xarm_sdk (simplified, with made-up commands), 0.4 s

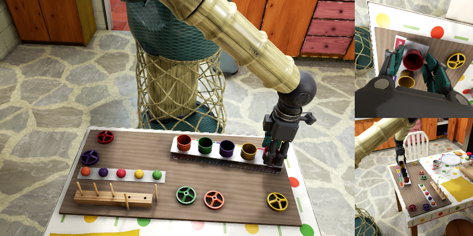R 693 13 769, 0 1 -100, 87 -49 0, 55. Camera 1096 -445 1401, -68 26 -68, 35 94 2
arm.set_servo_cartesian([692.6, 13.0, 769.0, -179.8, -0.2, 60.4])
arm.set_gripper_position(414)

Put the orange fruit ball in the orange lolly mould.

arm.set_servo_cartesian([691.7, 10.7, 782.4, -180.0, -0.3, 57.6])
